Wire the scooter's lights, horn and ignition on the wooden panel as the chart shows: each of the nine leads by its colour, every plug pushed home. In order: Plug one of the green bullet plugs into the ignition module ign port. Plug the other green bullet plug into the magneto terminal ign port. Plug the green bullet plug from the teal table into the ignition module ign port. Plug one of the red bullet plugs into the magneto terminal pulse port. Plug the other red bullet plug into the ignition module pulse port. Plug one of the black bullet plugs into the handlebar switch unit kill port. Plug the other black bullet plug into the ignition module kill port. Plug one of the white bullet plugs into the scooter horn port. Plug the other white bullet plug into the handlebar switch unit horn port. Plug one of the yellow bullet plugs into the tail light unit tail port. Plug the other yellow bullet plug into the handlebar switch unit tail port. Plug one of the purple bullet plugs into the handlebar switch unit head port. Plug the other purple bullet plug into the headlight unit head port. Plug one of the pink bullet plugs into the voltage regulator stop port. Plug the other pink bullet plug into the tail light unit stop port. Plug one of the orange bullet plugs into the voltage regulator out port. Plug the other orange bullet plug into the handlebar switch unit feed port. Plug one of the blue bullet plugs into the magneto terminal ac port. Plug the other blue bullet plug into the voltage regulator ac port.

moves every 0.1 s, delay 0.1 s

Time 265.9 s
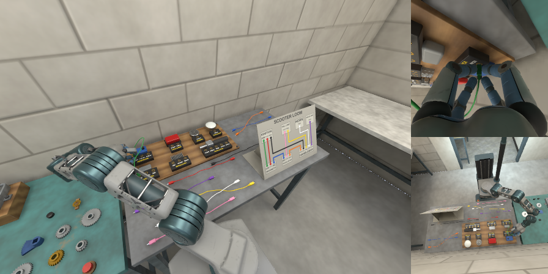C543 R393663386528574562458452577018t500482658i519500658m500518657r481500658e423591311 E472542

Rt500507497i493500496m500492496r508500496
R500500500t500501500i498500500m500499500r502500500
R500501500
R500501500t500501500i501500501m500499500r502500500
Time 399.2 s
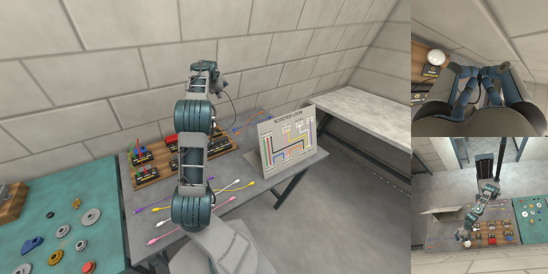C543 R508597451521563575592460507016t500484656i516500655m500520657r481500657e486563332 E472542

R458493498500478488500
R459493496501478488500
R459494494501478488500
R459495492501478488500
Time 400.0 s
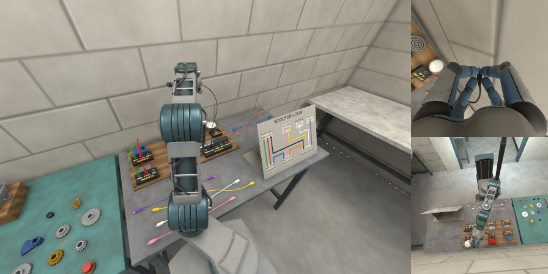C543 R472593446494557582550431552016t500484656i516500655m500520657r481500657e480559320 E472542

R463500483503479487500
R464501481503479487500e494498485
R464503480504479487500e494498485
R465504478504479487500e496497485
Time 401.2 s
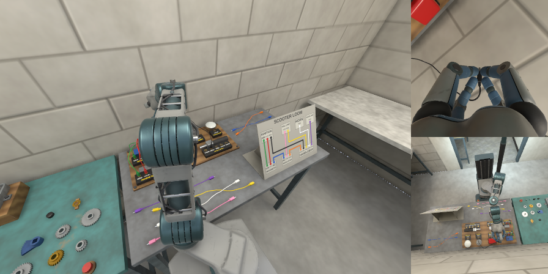C543 R430602416453555569456418535016t500484656i516500655m500520657r481500657e476556302 E472542

R479523473506479488500
R481525475507479488500
R482530476507479489500
R484533477507479489500
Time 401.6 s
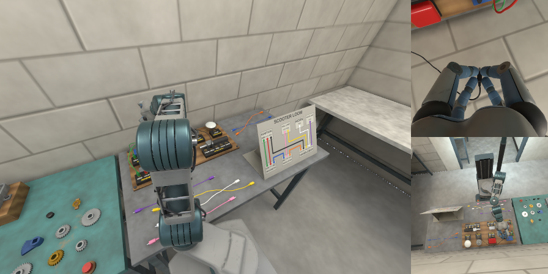C543 R422613405443557559435425510016t500484656i516500655m500520657r481500657e476556301 E472542

R486538480507479489500
R488542482507478489500
R490549485507478490500
R492554489507479490500
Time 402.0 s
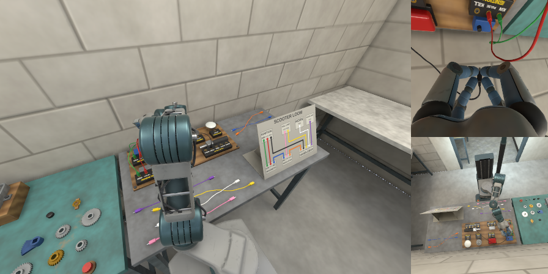C543 R416631396436561547425437480016t500484656i516500655m500520657r481500657e475558308 E472542

R496558493505481491500
R499557497503485492500e496518538
R501548500501491494500i499500500m500497499
R501536500499496496500
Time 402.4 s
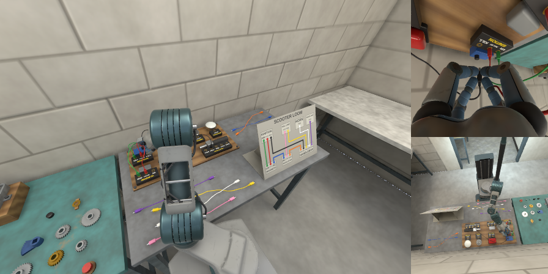C543 R415654394434566535425447460016t500484656i515500655m500520657r481500657e474564323 E472542

R502519501
hold
R500500499500500500500
hold
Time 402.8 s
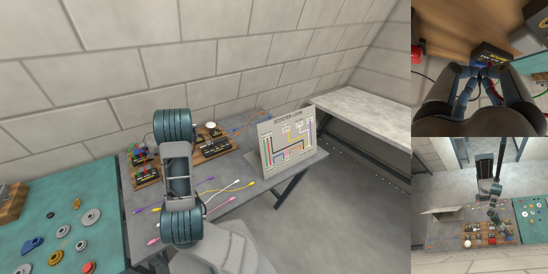C543 R415659395435568534425448460017t500484656i515500655m500520657r481500657e474566326 E472542

hold
hold
hold
hold
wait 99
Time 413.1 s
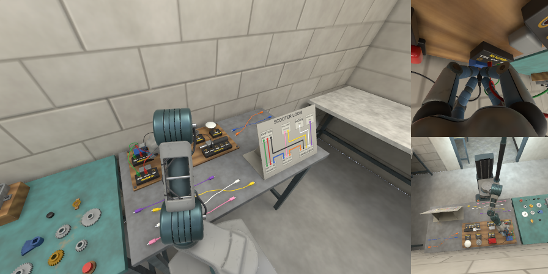C543 R415659394435568534425448460017t500484656i515500655m500520657r481500657e474566326 E472542

hold
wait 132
R500507500
R500514500
R500514500
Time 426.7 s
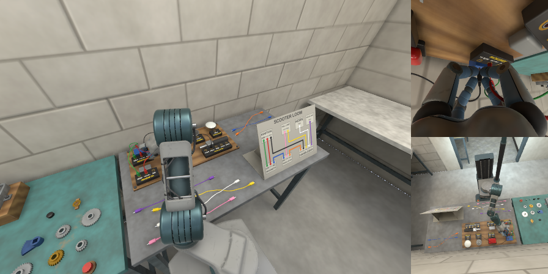C543 R415662395435568534425448460017t500484656i515500655m500520657r481500657e474567328 E472542

R500510500
R498505501
R497503502
R498502501
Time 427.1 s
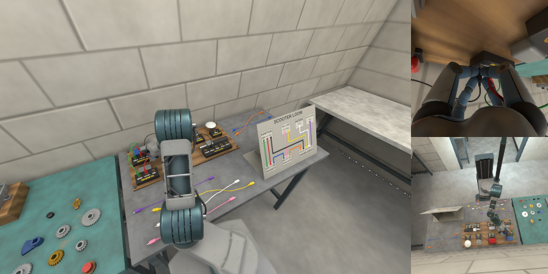C543 R414665395435568534425448460017t500484656i515500655m500520657r481500657e473569330 E472542

R500502500
R501502499
hold
hold
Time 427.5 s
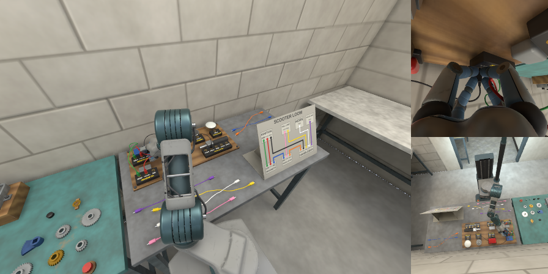C543 R414666395435568534425448460017t500484656i515500655m500520657r481500657e473569330 E472542

hold
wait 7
Rt500503499i497500499m500493497r507500497
Rt500510495i486500493m500482491r518500491
Rt500518489i475500483m500470481r530500481
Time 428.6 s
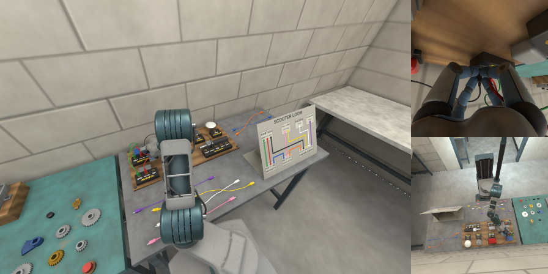C543 R414666395435568534425448460012t500488655i511500654m500519656r482500656e473569330 E472542

Rt500519487i472500479m500465476r534500476
R499503501t500517489i475500481
R499505500t500516490i476500482r533500477
R500508500
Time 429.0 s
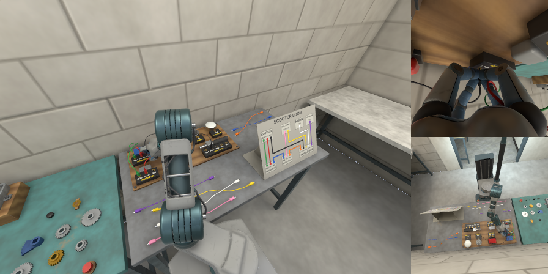C543 R414666395435567534425447460008t500491653i508500652m500517656r484500655e473569331 E472542

R500510500
R500513500
R500514500
R500512500
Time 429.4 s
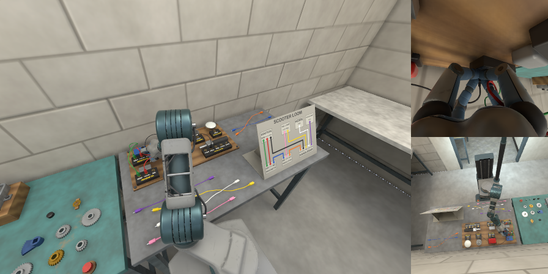C543 R414668395434566535426447459008t500491653i508500652m500517656r484500655e473571333 E472542

hold
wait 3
R499501501500500500500
hold
R499502502
